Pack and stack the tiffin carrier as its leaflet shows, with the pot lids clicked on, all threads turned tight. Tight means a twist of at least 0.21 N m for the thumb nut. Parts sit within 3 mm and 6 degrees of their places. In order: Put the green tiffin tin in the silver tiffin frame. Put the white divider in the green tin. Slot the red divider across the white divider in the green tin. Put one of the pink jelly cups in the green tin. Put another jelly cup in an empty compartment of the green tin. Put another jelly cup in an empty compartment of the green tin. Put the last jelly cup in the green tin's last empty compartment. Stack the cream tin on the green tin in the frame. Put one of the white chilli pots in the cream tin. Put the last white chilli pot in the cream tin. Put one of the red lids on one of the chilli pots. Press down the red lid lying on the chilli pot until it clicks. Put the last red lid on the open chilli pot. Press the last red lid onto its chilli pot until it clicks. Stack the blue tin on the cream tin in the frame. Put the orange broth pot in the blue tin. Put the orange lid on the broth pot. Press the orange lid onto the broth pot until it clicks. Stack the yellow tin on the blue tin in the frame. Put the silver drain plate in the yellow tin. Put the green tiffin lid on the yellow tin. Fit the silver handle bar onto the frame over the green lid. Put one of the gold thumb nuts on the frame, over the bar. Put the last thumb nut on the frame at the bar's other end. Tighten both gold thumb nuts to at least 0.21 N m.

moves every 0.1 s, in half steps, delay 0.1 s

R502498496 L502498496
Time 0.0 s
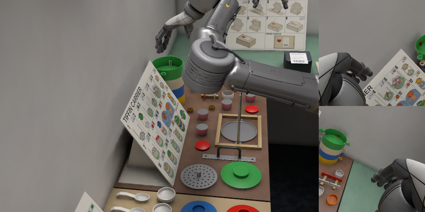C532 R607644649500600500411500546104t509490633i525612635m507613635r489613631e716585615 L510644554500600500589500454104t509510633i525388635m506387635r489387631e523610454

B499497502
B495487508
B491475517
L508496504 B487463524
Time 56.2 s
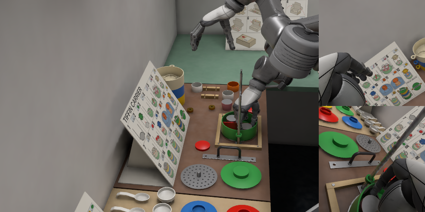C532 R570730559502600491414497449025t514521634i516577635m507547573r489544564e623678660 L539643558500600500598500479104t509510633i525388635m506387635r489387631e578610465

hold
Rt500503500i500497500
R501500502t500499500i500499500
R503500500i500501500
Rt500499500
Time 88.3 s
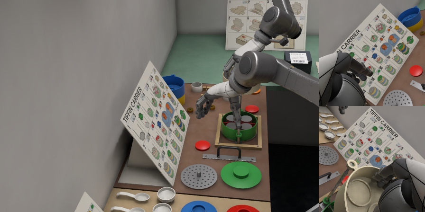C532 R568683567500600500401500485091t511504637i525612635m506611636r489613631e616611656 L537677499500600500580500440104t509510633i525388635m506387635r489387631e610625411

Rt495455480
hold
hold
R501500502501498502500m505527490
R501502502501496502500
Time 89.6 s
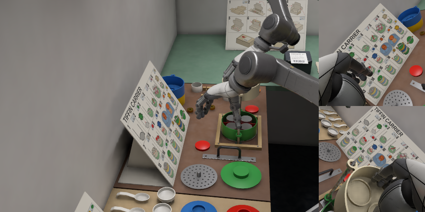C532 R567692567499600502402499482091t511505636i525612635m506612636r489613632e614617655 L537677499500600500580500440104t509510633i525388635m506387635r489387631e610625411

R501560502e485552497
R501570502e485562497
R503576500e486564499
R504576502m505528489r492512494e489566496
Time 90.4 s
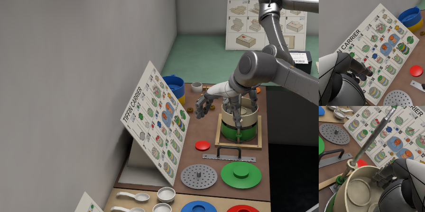C532 R567720567499600502402499482091t511504636i525612635m507612636r489611631e610639654 L537677499500600500580500440104t509510633i525388635m506387635r489387631e610624411

R501514502
hold
hold
Rt495460484i500499501m504525491r493511496
R501500502t498483495i500494501m501503498r498498500
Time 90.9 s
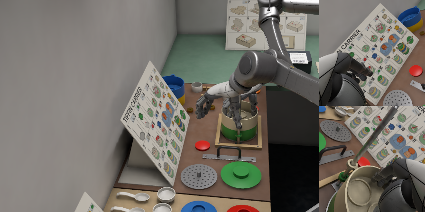C532 R567722567499600502402499482092t511505637i525612635m506612636r488612631e610641654 L537677499500600500580500440104t509510633i525388635m506387635r489387631e610625411

R498500501t499492497i500490501m500495500r500492500
R497500500t500497497i500490500m500490500r500489500
R497500500t500500497m500489500r500488500
Rt501502498i500496498m500490499r500495500
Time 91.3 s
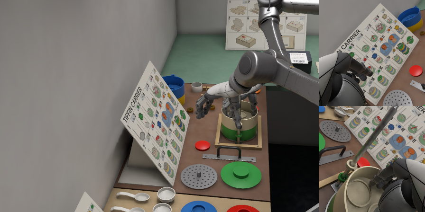C532 R566722567499600502402499482081t511504635i525601636m506603636r488603631e609641653 L537677499500600500580500440104t509510633i525388635m506387635r489387631e610625411

R498498501t500500499m500496499r500495500
Rt500502500i500495500m500496500r500497500
Rt501515500i500492501m500496500
Rt502528498i499485501m500492500
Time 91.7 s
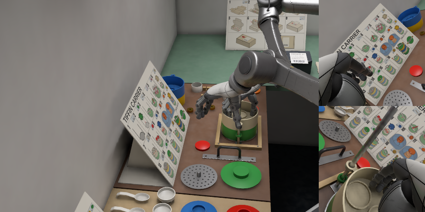C532 R566722567499600502402499482075t511505634i525597635m506596635r488597631e609641653 L537677499500600500580500440104t509510633i525388635m506387635r489387631e610625411

R501496502t500499500i501500500m500500501
R501486502t498489500i500505499m500502500
R504474502
R504462502i500503500
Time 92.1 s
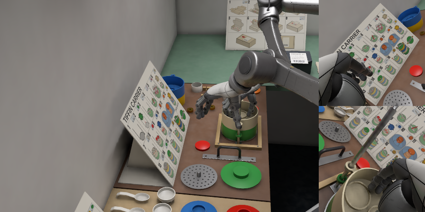C532 R566720567499600502402499482066t512511634i525593635m506594635r489596631e610639654 L537677499500600500580500440104t509510633i525388635m506387635r489387631e610625411

R503454500e502462499
R501454502e503460500
R503462503e504470502
R504478502e503484503
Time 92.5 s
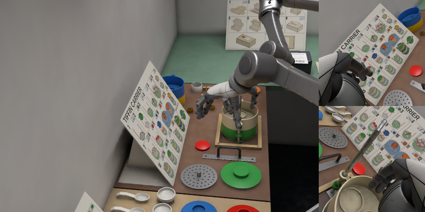C532 R566711567499600502402499482071t512508634i525595636m506595635r489596631e610632654 L537677499500600500580500440104t509510633i525388635m506387635r489387631e610625411

hold
hold
hold
Rt500499500i500501500m500499500
R501498502t499495501i498505501m499488498r500492499
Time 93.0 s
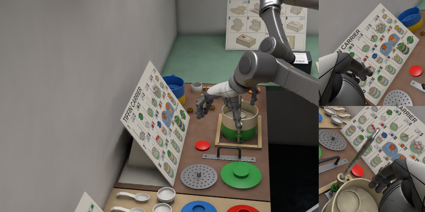C532 R566710567499600502402499482071t512508634i525595636m506594635r489596631e610631654 L537677499500600500580500440104t509510633i525388635m506387635r489387631e610625411

Rt498490500i495511500m499465480r499467488
Rt498486499i493513499m500457460r500450463
Rt498487498i493512498m501467454r500458446
Rr502481454
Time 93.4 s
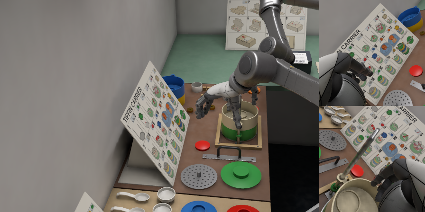C532 R566710567499600502402499482069t510496634i519607635m505554606r488552607e610631654 L537677499500600500580500440104t509510633i525388635m506387635r489387631e610625411

hold
Rt500499500m500499494
Rm500500495
R494498505t501507501i500496501
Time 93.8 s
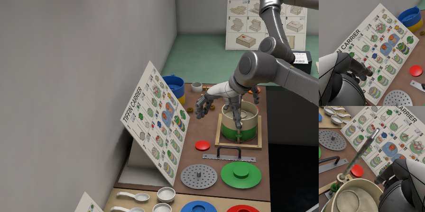C532 R566710567499600502402499482074t509489633i516613634m506546584r489543572e610631654 L537677499500600500580500440104t509510633i525388635m506387635r489387631e610625411

R482496512t501511501i500493501
R462490523t502513501i500491501
R445486534t502511500i500490500
R436484548t501505500i500490500e513482515
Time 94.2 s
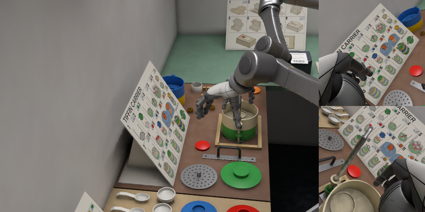C532 R559709570499600502402499482057t511502634i516604635m506547580r489543572e612630656 L537677499500600500580500440104t509510633i525388635m506387635r489387631e610625411

R433484563t500504500i500495500e518480522
R440484578t500503500i500495500e525484531
R454490589500496503500t500505500i500496500r500500499e533492540
R472498598503490503500t501514499i501486500m500500497r500500497e538490544
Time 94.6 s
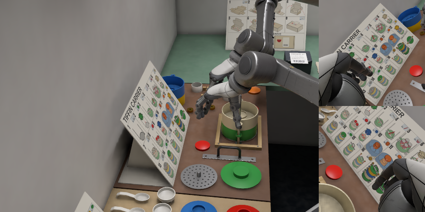C532 R546706584499600502402499481048t511507634i516595635m506547580r489543572e617626662 L537677499500600500580500440104t509510633i525388635m506387635r489387631e610625411

R488504603504484502500t500501500i500499500m500501500r500500499
R503512601507480502500r500500501
R517520600507478502500m500500502
R531526594507476502500
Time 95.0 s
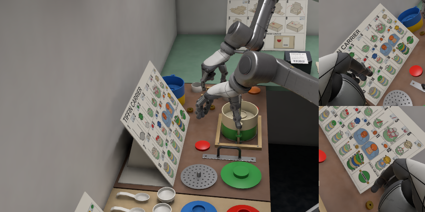C532 R544708606497600506405499469043t512510634i516592635m506547580r489543571e628625673 L537677499500600500580500440104t509510633i525388635m506387635r489387631e610625411

R542532589507474502500e554500544
R552540579507476502500e556504542
R560546570505478503500e552516538
R561552556504482502500
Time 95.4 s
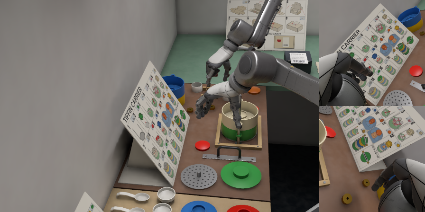C532 R551714622494599510411499454045t512509634i516593635m506547581r489543572e638625681 L537677499500600500580500440104t509510633i525388635m506387635r489387631e610625411

R557550541503490500500
R543548524502494499500
R522538511500498500500
R507526502
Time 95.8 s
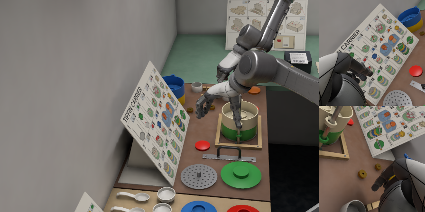C532 R563725632492599511416500445045t512509634i516593635m506547581r489543572e648631687 L537677499500600500580500440104t509510633i525388635m506387635r489387631e610625411

hold
hold
hold
hold
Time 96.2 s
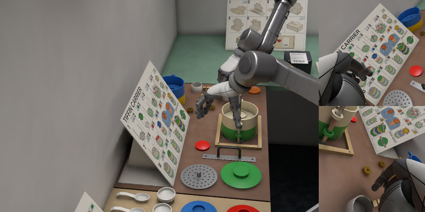C532 R563729632492599511416500445045t512509634i516593635m506547581r489543572e648634688 L537677499500600500580500440104t509510633i525388635m506387635r489387631e610625411

R502510499t500503500i500496500
R500520497t501504500i500495500
R502524499i500495500
R503522500t500503500i500495500
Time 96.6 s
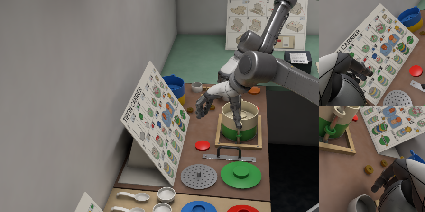C532 R563732632492599511416500446039t512512634i516589635m506547581r489543572e648637688 L537677499500600500580500440104t509510633i525388635m506387635r489387631e610625411

R503518500t500503500i500495500
R502510499i500495500
Ri500495500
Rt500502500i500495500
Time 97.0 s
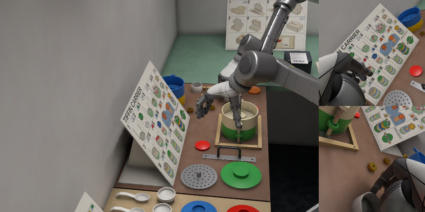C532 R563735632492599511416500446033t513515634i516582635m506547581r489543572e647640688 L537677499500600500580500440104t509510633i525388635m506387635r489387631e610625411

Ri500495500
Rt500503500i500495500
Rt501504500i500495500
R501496502t500501500i500498500
R503484500t500506499i501494499m500500498r500500498
R499466496t500511499i501489498m500500496r500500497
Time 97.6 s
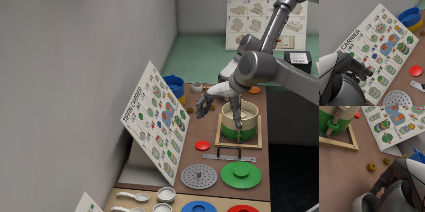C532 R563734632492599511416500445030t513516634i516579636m507547580r489543571e648639688 L537677499500600500580500440104t509510633i525388635m506387635r489387631e610625411

R493446482t500513498i501487497r500500497
R485432466t501514498i501486497m500500497r500500497
R474426446502506499500t501514498m500500497r500500497e457450470
R469426430502514499500t501514498m500500497r500500497e448456462
